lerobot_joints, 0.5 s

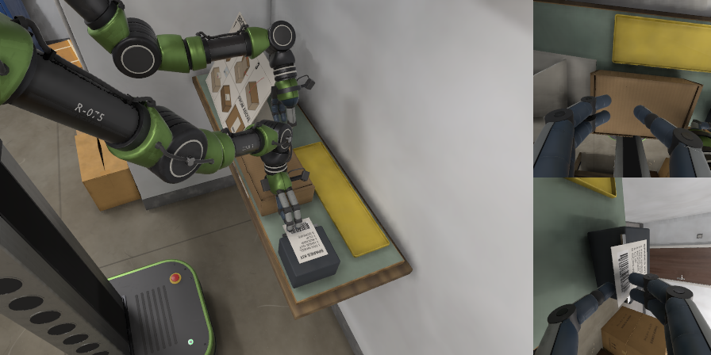R joints -29 26 37 -16 -73 126, 506 -141 96, -3 -85 -53, -1 -53 85, 18, tips 0 -18 145, 12 17 147, -12 17 147. L joints -2 21 70 40 -89 92, 595 131 190, 0 0 -100, 0 -100 0, 29, tips 0 24 145, 12 -23 147, -12 -23 146. Torso joints 841. Base. Camera 250 -566 885, 25 58 -77, 93 -37 2
{"right_j1.pos": -28.5, "right_j2.pos": 26.0, "right_j3.pos": 37.2, "right_j4.pos": -16.4, "right_j5.pos": -73.3, "right_j6.pos": 126.2, "right_grip.pos": 14, "right_thumb_x.pos": 0.0, "right_thumb_y.pos": -18.1, "right_thumb_z.pos": 145.3, "right_index_x.pos": 11.5, "right_index_y.pos": 17.0, "right_index_z.pos": 146.7, "right_middle_x.pos": -11.5, "right_middle_y.pos": 16.8, "right_middle_z.pos": 146.5, "left_j1.pos": -2.2, "left_j2.pos": 21.0, "left_j3.pos": 70.1, "left_j4.pos": 39.9, "left_j5.pos": -89.3, "left_j6.pos": 92.4, "left_grip.pos": 23, "left_thumb_x.pos": 0.0, "left_thumb_y.pos": 23.9, "left_thumb_z.pos": 145.4, "left_index_x.pos": 11.5, "left_index_y.pos": -22.5, "left_index_z.pos": 146.6, "left_middle_x.pos": -11.5, "left_middle_y.pos": -22.5, "left_middle_z.pos": 146.2, "t1.pos": 841.3, "forward.pos": 0.0, "left.pos": 0.0, "turn_left.pos": 0.0}

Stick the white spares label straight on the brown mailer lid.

{"right_j1.pos": -27.3, "right_j2.pos": 29.9, "right_j3.pos": 31.4, "right_j4.pos": -16.7, "right_j5.pos": -71.0, "right_j6.pos": 125.6, "right_grip.pos": 9, "right_thumb_x.pos": 0.0, "right_thumb_y.pos": -14.6, "right_thumb_z.pos": 144.8, "right_index_x.pos": 11.5, "right_index_y.pos": 13.0, "right_index_z.pos": 146.2, "right_middle_x.pos": -11.5, "right_middle_y.pos": 13.8, "right_middle_z.pos": 146.0, "left_j1.pos": -2.2, "left_j2.pos": 21.0, "left_j3.pos": 70.1, "left_j4.pos": 39.9, "left_j5.pos": -89.3, "left_j6.pos": 92.5, "left_grip.pos": 23, "left_thumb_x.pos": 0.0, "left_thumb_y.pos": 24.6, "left_thumb_z.pos": 145.1, "left_index_x.pos": 11.5, "left_index_y.pos": -22.8, "left_index_z.pos": 146.5, "left_middle_x.pos": -11.5, "left_middle_y.pos": -23.1, "left_middle_z.pos": 146.1, "t1.pos": 841.3, "forward.pos": 0.1, "left.pos": 0.0, "turn_left.pos": 0.0}
